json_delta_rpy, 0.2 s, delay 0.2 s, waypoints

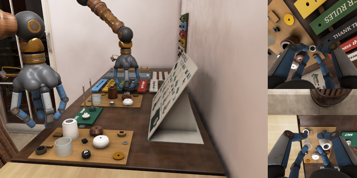R 507 -251 110, 1 0 -100, 70 71 1, 53, tips 0 -37 179, 36 0 179, 0 36 179, -36 0 179. L 691 289 65, 0 0 -100, -18 98 0, 39, tips 0 29 179, 29 0 179, 0 -29 179, -29 0 179. Base. Camera 862 -802 390, -11 95 -30, 99 11 -1

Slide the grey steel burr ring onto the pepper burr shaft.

{"right": {"position": {"x": -6.6, "y": -33.2, "z": -51.2}, "rotation": {"roll": 0.0, "pitch": -0.1, "yaw": 0.3}, "grip": 0.28, "thumb": {"thumb_x": 0.0, "thumb_y": -0.3, "thumb_z": 0.4}, "index": {"index_x": 0.7, "index_y": 0.0, "index_z": 0.3}, "middle": {"middle_x": 0.0, "middle_y": 0.5, "middle_z": 0.3}, "ring": {"ring_x": -0.5, "ring_y": 0.0, "ring_z": 0.3}}, "left": {"position": {"x": 0.2, "y": 0.9, "z": -0.4}, "thumb": {"thumb_x": 0.0, "thumb_y": 0.1, "thumb_z": 0.0}, "index": {"index_x": 0.1, "index_y": 0.0, "index_z": 0.0}, "middle": {"middle_x": 0.0, "middle_y": -0.1, "middle_z": 0.0}, "ring": {"ring_x": -0.1, "ring_y": 0.0, "ring_z": 0.0}}, "base": {"forward": 0.1, "left": 0.0, "turn_left": 0.0}}
